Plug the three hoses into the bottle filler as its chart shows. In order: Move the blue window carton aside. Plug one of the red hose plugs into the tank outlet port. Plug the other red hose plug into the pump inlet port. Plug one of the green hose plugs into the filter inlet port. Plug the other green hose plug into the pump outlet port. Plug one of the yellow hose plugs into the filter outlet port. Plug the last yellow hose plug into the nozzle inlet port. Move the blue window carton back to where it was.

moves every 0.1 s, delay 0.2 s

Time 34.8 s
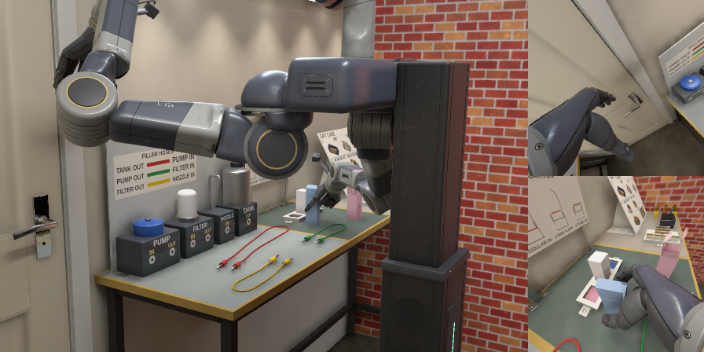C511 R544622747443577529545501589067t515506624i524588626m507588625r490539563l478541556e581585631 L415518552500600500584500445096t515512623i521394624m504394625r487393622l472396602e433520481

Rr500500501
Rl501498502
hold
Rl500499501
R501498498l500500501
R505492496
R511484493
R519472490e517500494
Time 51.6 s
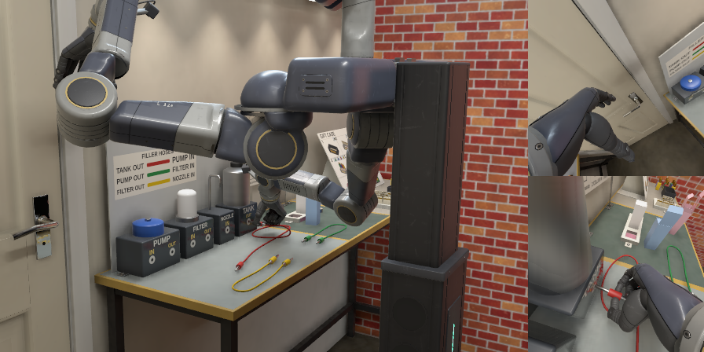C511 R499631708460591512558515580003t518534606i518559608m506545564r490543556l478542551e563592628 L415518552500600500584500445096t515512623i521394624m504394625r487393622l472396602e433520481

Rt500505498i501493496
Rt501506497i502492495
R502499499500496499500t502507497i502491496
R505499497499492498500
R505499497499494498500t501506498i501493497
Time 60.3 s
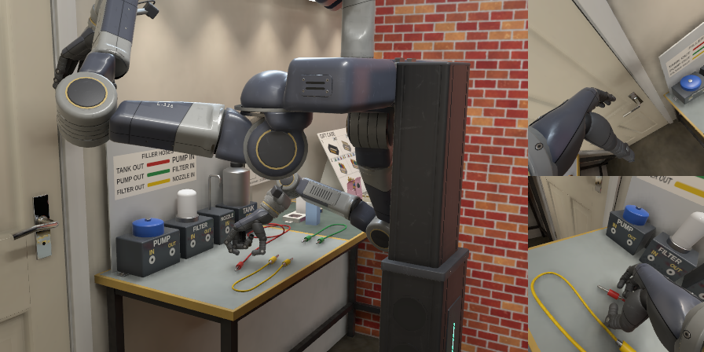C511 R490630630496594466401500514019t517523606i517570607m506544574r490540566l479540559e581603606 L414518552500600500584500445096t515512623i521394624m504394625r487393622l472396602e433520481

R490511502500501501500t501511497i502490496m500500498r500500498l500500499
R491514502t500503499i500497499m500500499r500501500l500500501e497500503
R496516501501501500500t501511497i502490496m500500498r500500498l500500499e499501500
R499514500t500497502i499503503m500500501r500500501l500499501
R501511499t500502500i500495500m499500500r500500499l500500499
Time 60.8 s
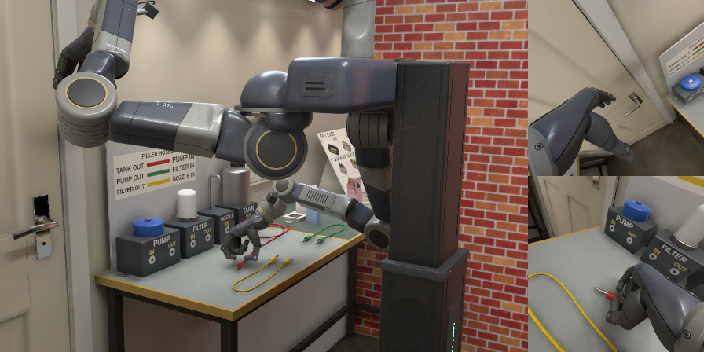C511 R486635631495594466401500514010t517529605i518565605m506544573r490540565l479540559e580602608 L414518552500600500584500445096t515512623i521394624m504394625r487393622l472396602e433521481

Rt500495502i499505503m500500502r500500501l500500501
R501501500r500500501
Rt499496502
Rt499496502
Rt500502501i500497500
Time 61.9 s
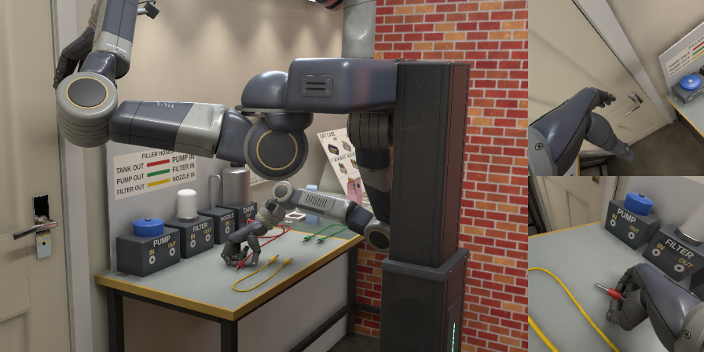C511 R486638631495594466401500515006t518531606i518561608m506543574r490540566l478539560e579603606 L415518552500600500584500445096t515512623i521394624m504394625r487393622l472396602e433521481

R501496499t500503498i500497498m500500498r500500498l501500499
R501491499t500507496i501494496m500500497r500500497l501500497
R501481500t500506498i501495498m500500497
R501475499t500503499m500500497r500500497
R501482498m500500497r500500497l500500498
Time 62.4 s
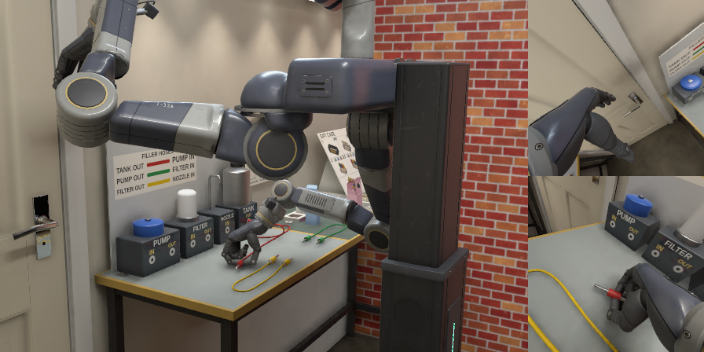C511 R486637631495594466401500515003t518533605i518558607m506544573r490540564l479539558e579603607 L414518552500600500584500445096t515512623i521394624m504394625r487393622l472396602e433521481

Rm500500497l500500498
Rm500500497r500500497l500500498
Rm500500497l500501498
R500498500
R500492499500503500500m500500497r500501498l500501498
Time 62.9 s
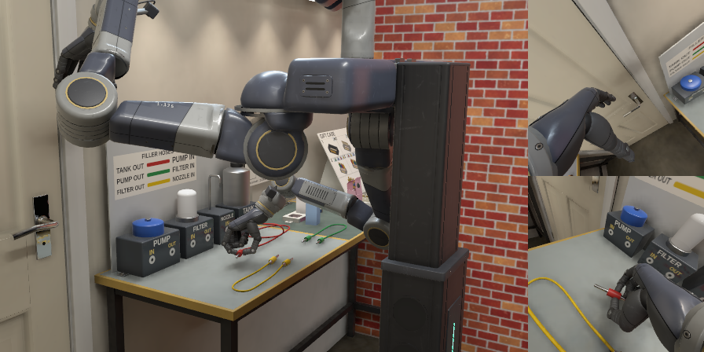C511 R486630631495594467401500515003t518533606i519559608m506544568r490540560l479539555e580602609 L414518552500600500584500445096t515512623i521394624m504394625r487393622l472396602e433521481

R500487498500507500500
R498485495500512499500
R495485493500516499500m500501499r499501499l500501499e498503492
R493487491499518499500
R491489490499518499500r500501499
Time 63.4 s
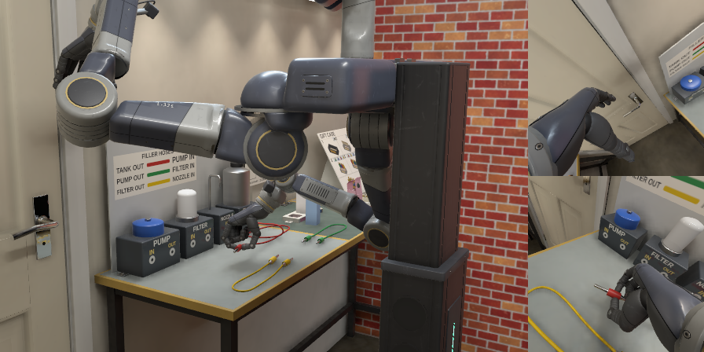C511 R485625630492594467403501525003t518533606i519559608m506544564r490541558l478541552e579603608 L414518552500600500584500445096t515512623i521394624m504394625r487393622l472396602e433521481

R490491489500517498500r500502499
R490493489500517498500
R489494488499518499500
R489496488499518499500
R489497488500518499500
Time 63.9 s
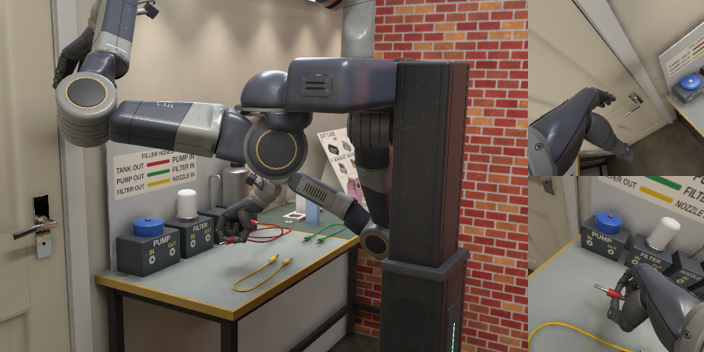C511 R479620625484594470417503556003t518533606i519559608m506545564r490543556l478542552e575606602 L414518552500600500584500445096t515512623i521394624m504394625r487393622l472396602e433521481

R489497487500518499500
R489498487499518499500
R489499488499518499500e485497513
R488499489499518499500
R488500488499517499500
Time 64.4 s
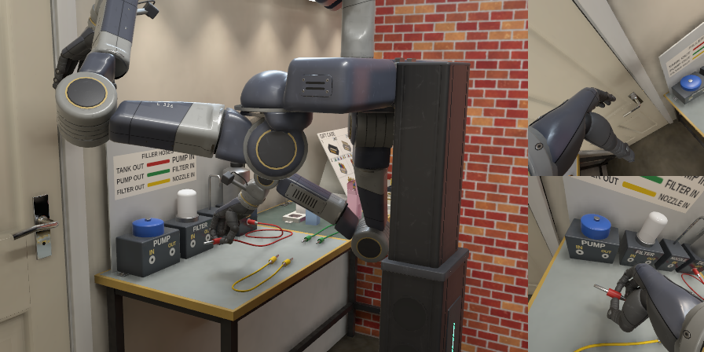C511 R472618619476594476441506581003t518533606i519559608m506545564r490543556l478542552e569607600 L414518552500600500584500445096t515512623i521394624m504394625r487393622l472396602e433520481

R489500488499517500500
R489500488499518500500
R488500488498518500500t501502499
R487501488498518500500
R488501488499518499500
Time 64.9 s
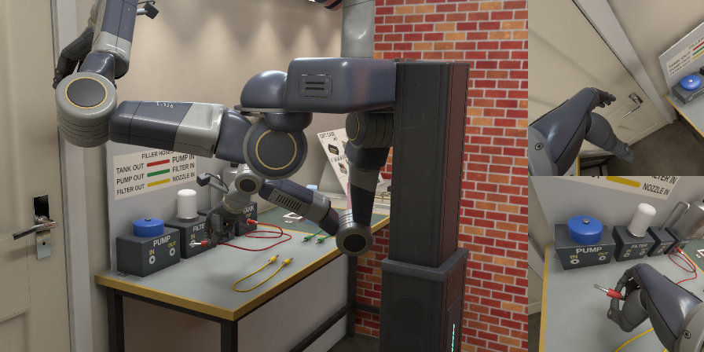C511 R465618613471594484472508596003t518533606i519559608m506545564r490543556l478542552e557605606 L414518552500600500584500445096t515512623i521394624m504394625r487393622l472396602e433520481

R488501489499518500500
R487502489499518500500
R487503490498517500500
R487505491498517500500e471489497
R488506492499518500500
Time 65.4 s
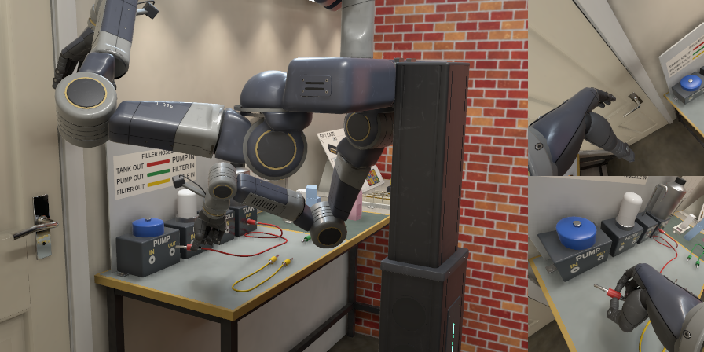C511 R457619607467594492506510599003t518533606i519559608m506545564r490543556l478542552e540600608 L414518552500600500584500445096t515512623i521394624m504394625r487393622l472396602e433520481

R489508494499518500500
R490511497498517501500
R491513501498517501500
R491513505499516500500
R488513508499510500500
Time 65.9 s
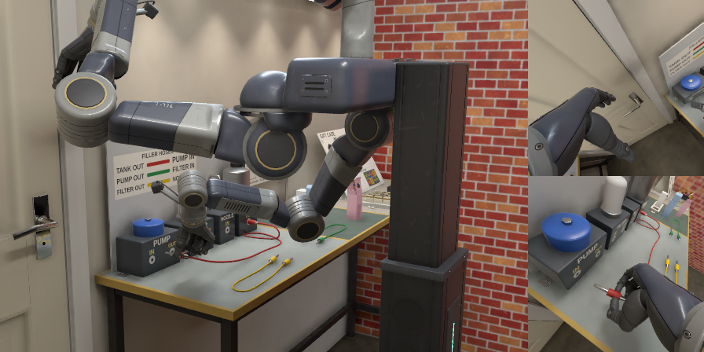C511 R450624603466594501539513591003t518533606i519559608m506545564r490543556l478542552e526596604 L414518552500600500584500445096t515512623i521394624m504394625r487393622l472396602e433520481

R485512510
R490507507t500503499
Rt500504498i501494497m500500499
Rt500503499i500495498l500500499
Rt500502499
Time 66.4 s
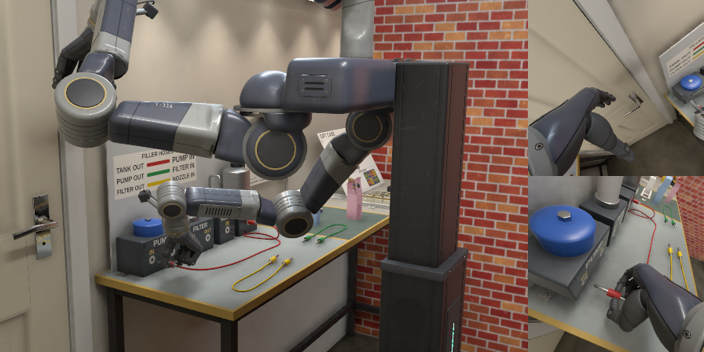C511 R443630607466594505553514584003t518533606i519559608m506545564r490543556l478542552e520592601 L414518552500600500584500445096t515512623i521394624m504394625r487393622l472396602e433520481

Rt501502499
R501500501m500500501l501500500
R498500503501501500500
R494500506
R492500507500501501500
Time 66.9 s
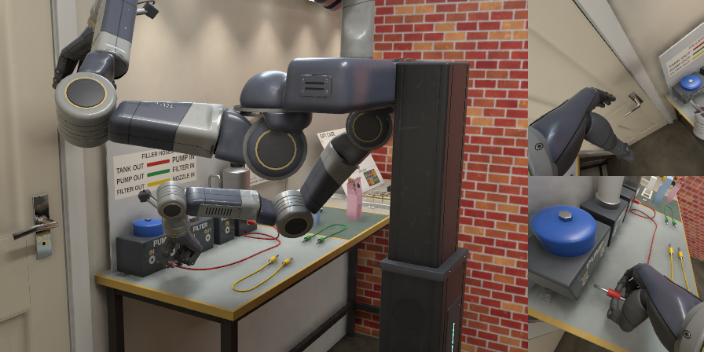C511 R443630607466594505552514584003t518533606i518559608m506545563r490543556l478542551e520592601 L414518552500600500584500445096t515512623i521394624m504394625r487393622l472396602e433520481

R493500505
R496499503
R497499503
R498499502
R499499501
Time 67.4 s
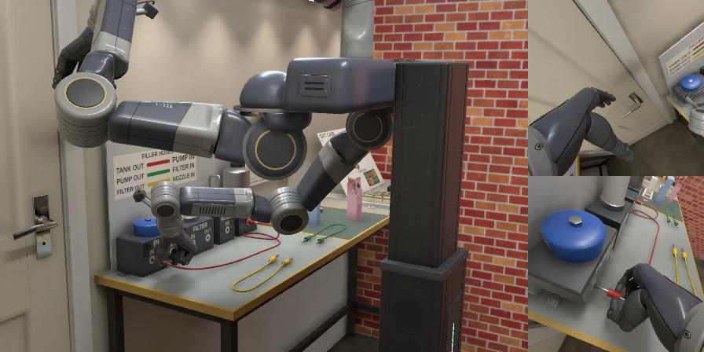C511 R439631610466594506554514583004t518533606i518558608m506545564r490543556l478542551e517590601 L414518552500600500584500445096t515512623i521394624m504394625r487393622l472396602e433520481

hold
hold
hold
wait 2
R503500501
hold
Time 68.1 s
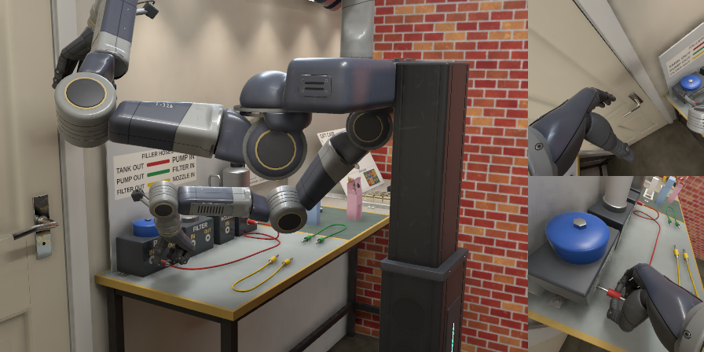C511 R438630611465594506554514583003t518533606i518558608m506545564r490543556l478542551e516589601 L414518552500600500584500445096t515512623i521394624m504394625r487393622l472396602e433520481

hold
Rt500502499
hold
Rt500504498i501494496r500499500l500500501
Rt501508496i502491494r500499501
R501499500t501511495i502488493
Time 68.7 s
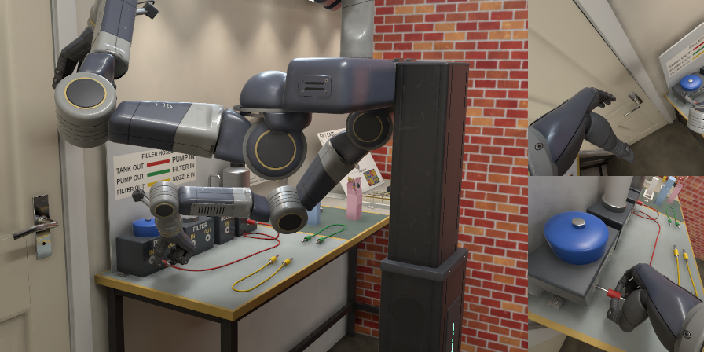C511 R439631611465594506554514583004t518533606i518558608m506545564r490543556l478542551e517590601 L414518552500600500584500445096t515512623i521394624m504394625r487393622l472396602e433520481

R498499502r500500499
R495499504t502512495m500500499r500501499l500500499
R493499505
R492499505t502512494
R489498506t503514493i503486493
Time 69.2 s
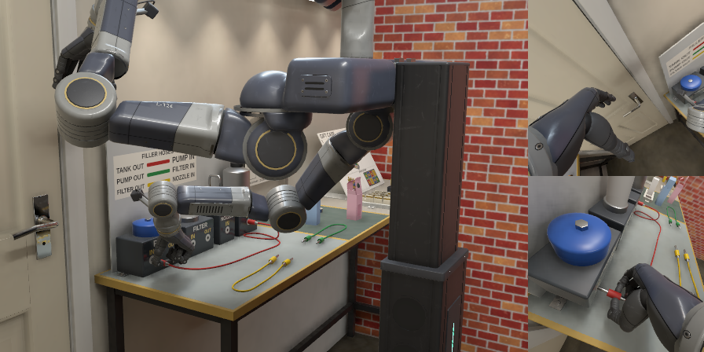C511 R437631612466594506554514583003t517533606i518557607m506545564r490543557l478542552e516589601 L414518552500600500584500445096t515512623i521394624m504394625r487393622l472396602e433520481

R487498507t504517491i504484490
R488499505t504519489i504482488
R486498506t504521487i504480487
R485498507t505523486i505478485
R484498507t506523486i505477484
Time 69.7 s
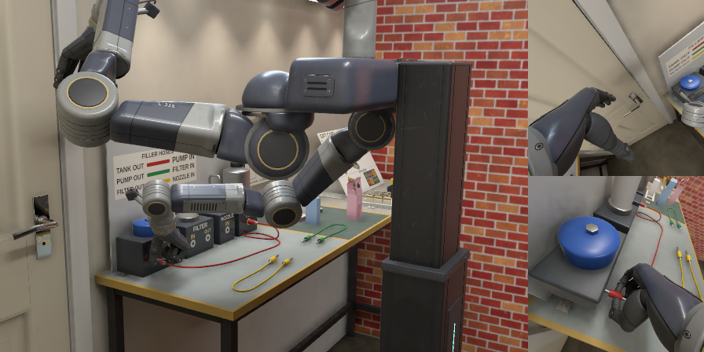C511 R434630613466594507554514583002t516535605i518558607m506545563r490543556l478542551e512586601 L415518551500600500584500445096t515512623i521394624m504394625r487393622l472396602e433521481

R488498505
R489498505
R489499505
R490499505
R497499502e500499504
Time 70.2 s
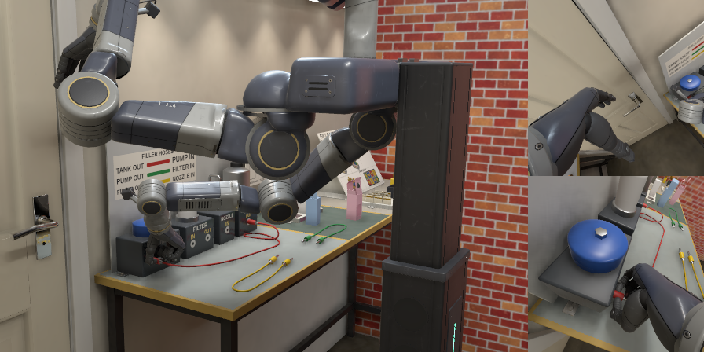C511 R432630615466594507555514582001t514536604i518558607m506545563r490543556l478542551e510583600 L415518551500600500584500445096t515512623i521394624m504394625r487393622l472396602e433521481

R504500500
R504500499500499500500
hold
hold
R501500501t504518489i504481488
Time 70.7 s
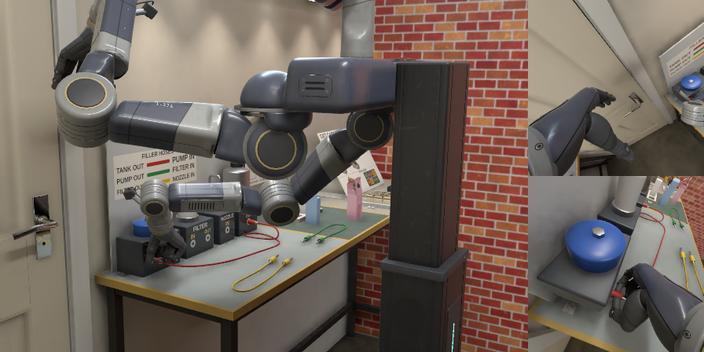C511 R432630615465594507554514583001t516535605i519558607m506545563r490543556l478542551e512585601 L414518552500600500584500445096t515512623i521394624m504394625r487393622l472396602e433521481

R501500501500500500500t501507497i501493497
Rt500499500i500501500
R502500501t500498500i500502500
R504497501t500497499i500502499
R506492500t500496500i500503500
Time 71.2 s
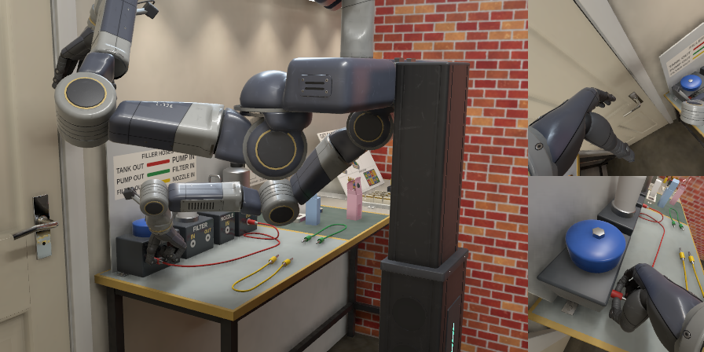C511 R432630615466594507554514583002t515535606i518559608m506545563r490543556l478542551e512585601 L414518551500600500584500445096t515512623i521394624m504394625r487393622l472396602e433520481

R509484499t500490500i499511500m500499505r500498503l501498504
R512477498t501490501i499509500m500498507r500499503l500499503
R518473500500499500500t501494501m500499509r500498507l501498506
R524472504500497500500i499502500m500500506r500500504l500500503
R532476512501491500500m500501504r500500504l500500503e525511520
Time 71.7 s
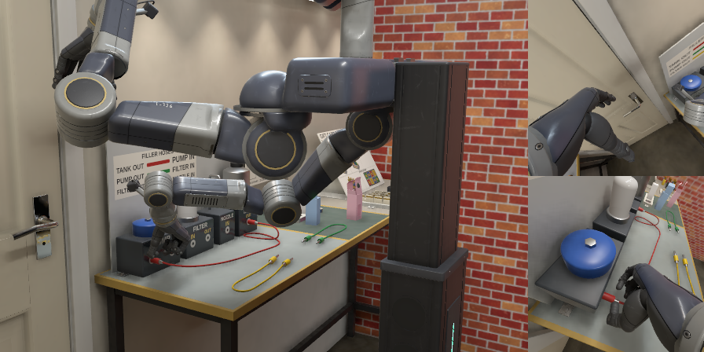C511 R436624614466594507554514583017t516525606i518569608m506543567r490542559l478540553e514586603 L414518552500600500584500445096t515512623i521394624m504394625r487393622l472396602e433520481

R537481518502485500500r500500502l500500502
R540487522501482499500r500500502
R540491524501482499500m500500501
R539493525502482500500r500499501l501500501
R538495525502482500500r500499501e548515505
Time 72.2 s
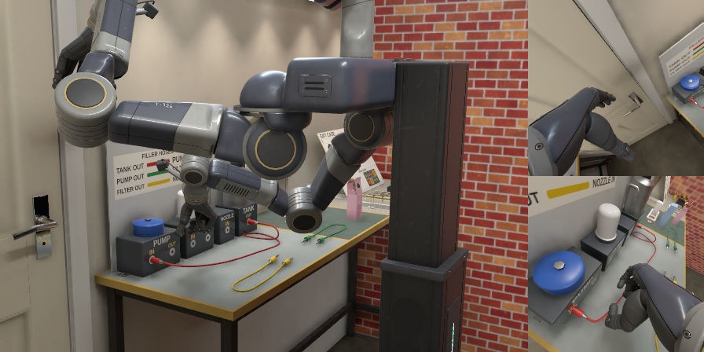C511 R453612621465594501536512592019t516523606i517570608m506544573r490541564l478540558e530593612 L414518552500600500584500445096t515512623i521394624m504394625r487393622l472396602e433520481

R538497525502482500500e548513499
R539498526501482500500r500500501l500500501
R539499527501483500500
R539500528502483500500
R538500527502482500500
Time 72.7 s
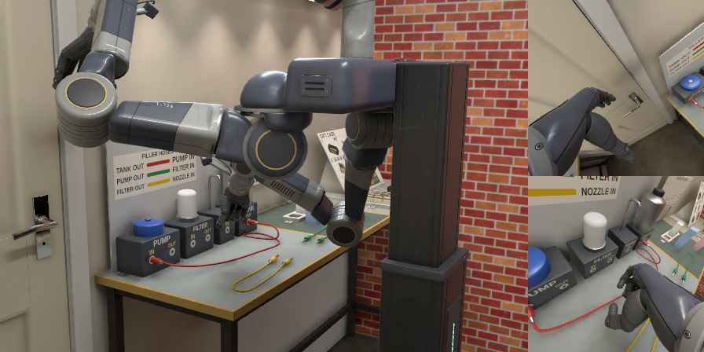C511 R474610635466594491502510599019t516523606i517571608m506544574r490540566l479539559e557602612 L414518552500600500584500445096t515512623i521394624m504394625r487393622l472396602e433521481

R538501527502482500500e525505480
R538502528502482500500
R539502528502482500500
R539503528502482500500
R538503528502482500500
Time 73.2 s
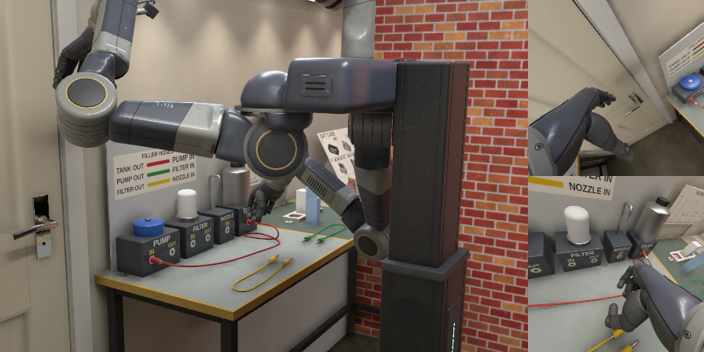C511 R495610650470594483468507595019t516523606i517571608m506544574r490541566l479539560e573607600 L414518552500600500584500445096t515512623i521394624m504394625r487393622l472396602e433521481

R537503527501482501500
R537504527501482501500e520490516
R537505527501482501500e522487519
R537506526501482501500
R537507526501482501500
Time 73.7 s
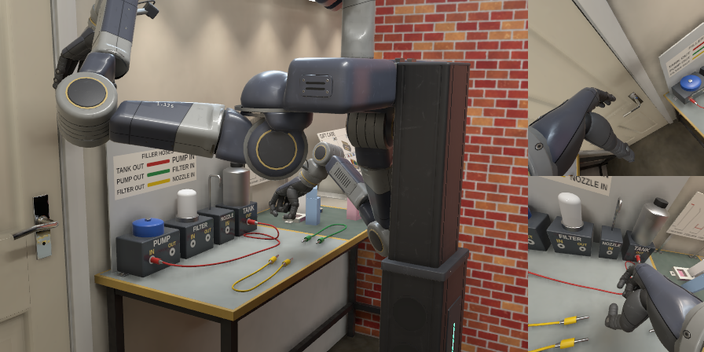C511 R516612665476594476438504578019t516523606i517571608m506544574r490541566l479539560e582604603 L414518552500600500584500445096t515512623i521394624m504394625r487393622l472396602e433521481

R536508526501482501500
R535510525502482501500
R535513525501482501500
R534518524501483501500
R530522522501485501500
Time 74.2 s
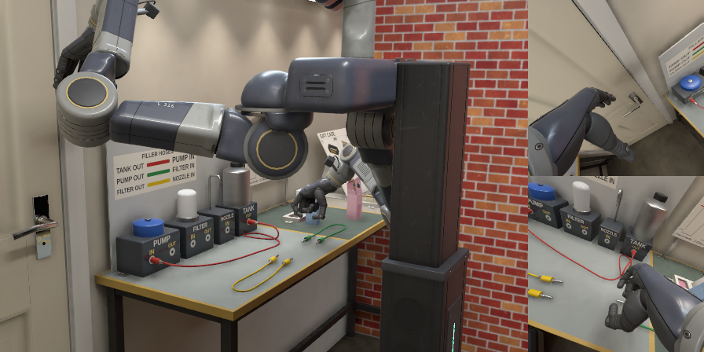C511 R536617680483594470415502553019t516523606i517571608m506544574r490541566l479539560e591595615 L414518552500600500584500445096t515512623i521394624m504394625r487393622l472396602e433521481

R522525514501490501500
R513523507e500493508
R506514502
hold
hold
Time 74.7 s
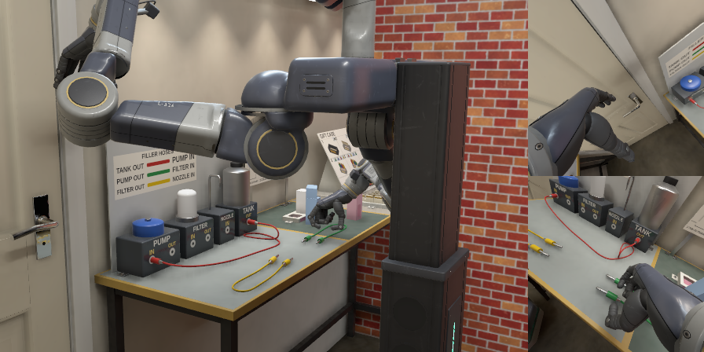C511 R550629690488594468406499533019t516523606i517571608m506544574r490541566l479539560e593586625 L415518552500600500584500445096t515512623i521394624m504394625r487393622l472396602e433521481

hold
hold
hold
hold
R499499498
hold
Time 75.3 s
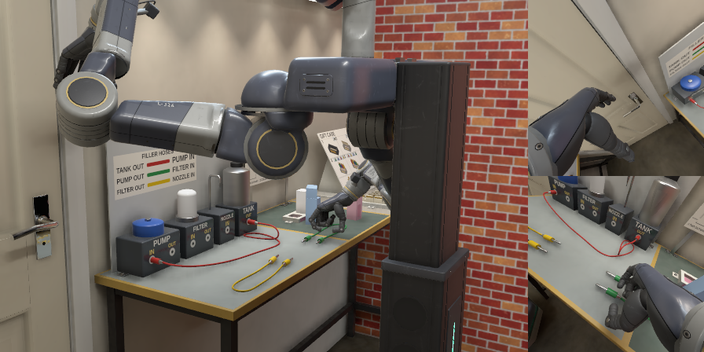C511 R551630690488594468406499533019t516523606i517571608m506544574r490541566l479539560e593586625 L415518552500600500584500445096t515512623i521394624m504394625r487393622l472396602e433521481

hold
hold
R495503500501501503500t500502499i500498499
R491508501502502506500t501511497i502490496m500500498r500500498l500500498
R492511501502502506500t500503499i500497499m499500500r500499500l501500500
R495512500502502505500t502511497i502490497m500500498r500500498l500500498
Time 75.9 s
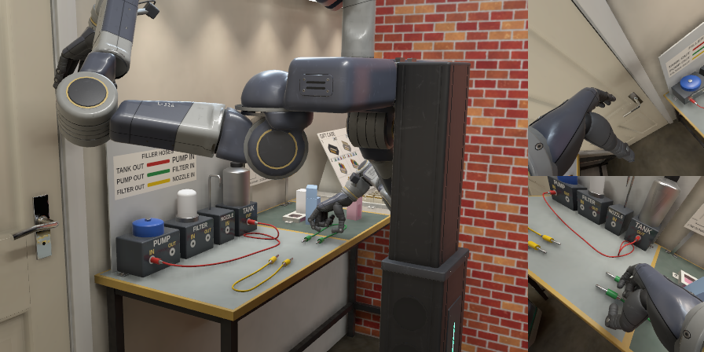C511 R549631690486594469406498534019t516523606i517570607m506544574r490541566l479539560e592587625 L415518552500600500584500445096t515512623i521394624m504394625r487393622l472396602e433520481

R498511499t500497502i499502503m500500501r500500501l500500501
R500508499t501502500i501495500m501500500r500500499l500500499
R501505498t500495502i499505502m500500502r500500501l500500501
R503503498t500497501
R504501498499500498500
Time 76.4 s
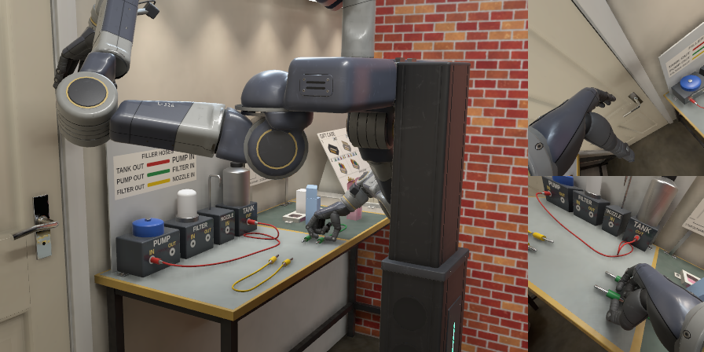C511 R547637691479593471407490536008t518530605i518563607m506543573r490540565l478539559e590589623 L415518552500600500584500445096t515512623i521394624m504394625r487393622l472396602e433520481

R503500498498500495500
R500501499498500493500
R497502500498500494500
R497502500
R498501500500500499500t499499501i500500501
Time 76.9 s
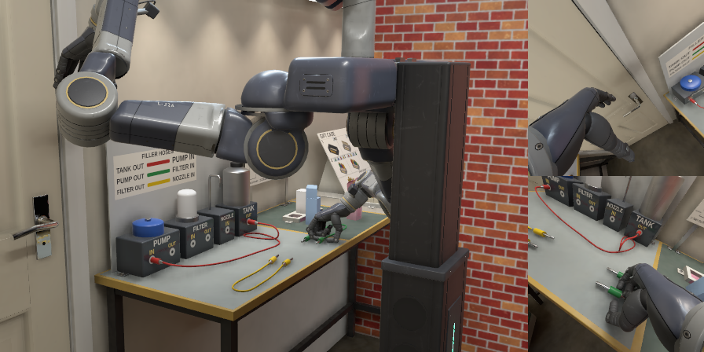C511 R548638690485594469407497536012t518528606i518566607m506543575r490540566l478539559e590589624 L415518552500600500584500445096t515512623i521394624m504394625r487393622l472396602e433520481

hold
hold
R500502499
R500501499t499504500i500496500
R499501500t499505500i500495500
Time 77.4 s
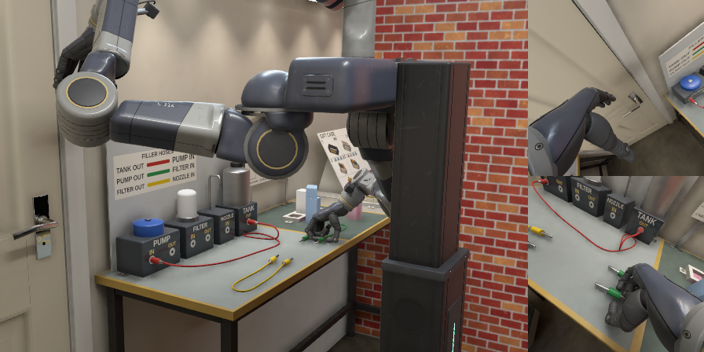C511 R547638690488594468407500536014t518526607i518566608m506543575r490540566l478539559e590588625 L414518552500600500584500445096t515512623i521394624m504394625r487393622l472396602e433521481

R498500500
Rt500504500i501495500
Ri501495500
Rt500502500i501495500
R500499499t500501500i500499500
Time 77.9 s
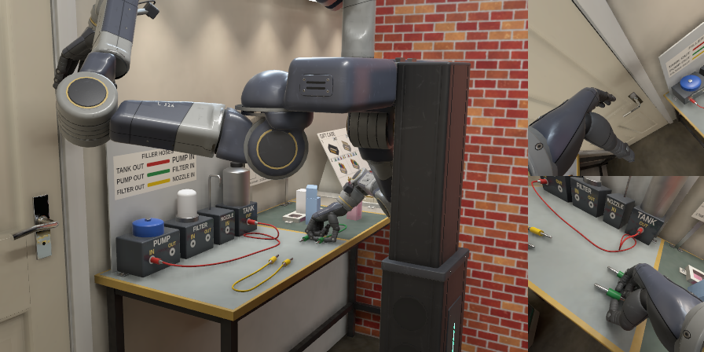C511 R547638691488594468407501536006t518531607i518560608m506543575r490540566l478539559e589588625 L414518552500600500584500445096t515512623i521394624m504394625r487393622l472396602e433521481

R500496499t500502498i500497498m500500499
R500491499t501506497i501494496m500500497r500500497l501500498
R501481499
R501474499t500503499i501495498m500500497r500500497l501501497
R501481499m500500497r500500497
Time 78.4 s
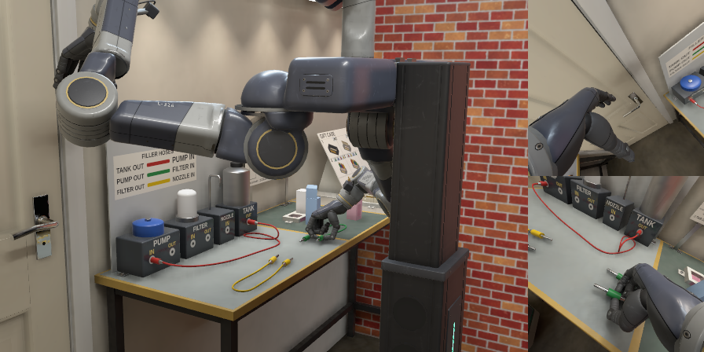C511 R546636691488594468407500536003t518533606i519558607m506543573r490540564l479539558e590588625 L414518552500600500584500445096t515512623i521394624m504394625r487393622l472396602e433520481

Rm500500497r500500497l500500498
R500499499m500500497r500500497l500500498
hold
R499498498m500500497r500501497l500501498
R495492494500502500500e504502496
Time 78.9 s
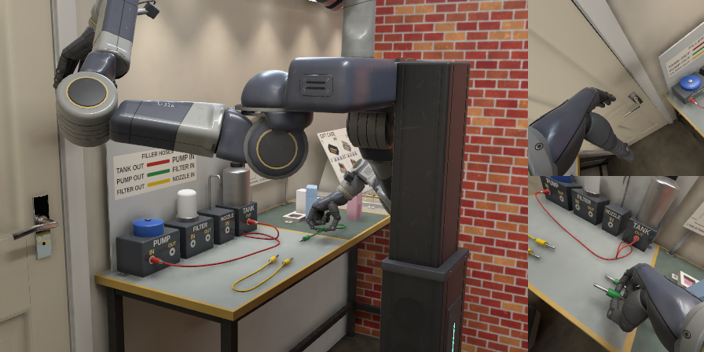C511 R547630691488594468407500536003t518533606i519558608m506544568r490540560l479540555e591587625 L415518552500600500584500445096t515512623i521394624m504394625r487393622l472396602e433520481

R489488490500506500500m500500497l500501498
R483488485500511500500
R479491482500516500500m500501498r499501499
R477493481500518500500t500503498l500500499
R477495480500517500500t500504498i501493497m500501499
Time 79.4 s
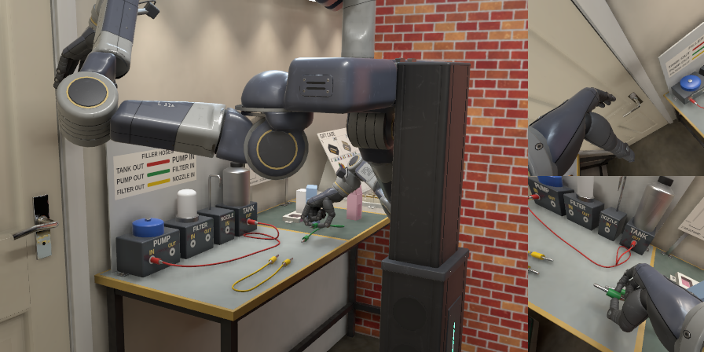C511 R541625686484594470412501547003t518533606i519558608m506544565r490541558l478541552e592591620 L415518552500600500584500445096t515512623i521394624m504394625r487393622l472396602e433521481

R477496480500517500500t500505497r500501499
R476497480500518500500t500506497i501492496
R477497480500518500500t501507496i502491495m500500499r500501499
R477498480500517500500t501508496i502490494e477516472
R477498480500517500500e475514472
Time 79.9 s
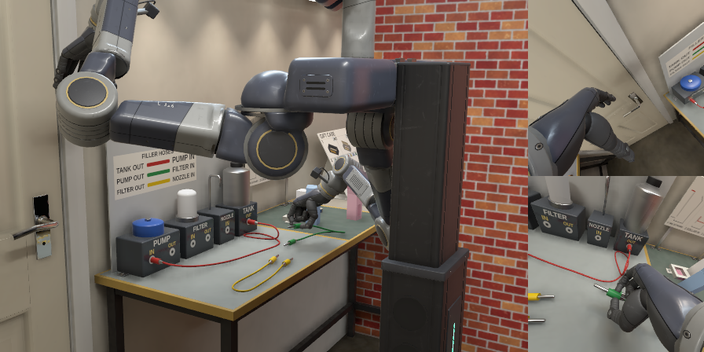C511 R527623676475594477433501575003t518533606i518558608m506545563r490542556l478541551e586602604 L414518552500600500584500445096t515512623i521394624m504394625r487393622l472396602e433520481

R476499480500518500500i502490495
R476499481500518500500
R477500481500517499500
R477500481500518499500
R477500480500518500500
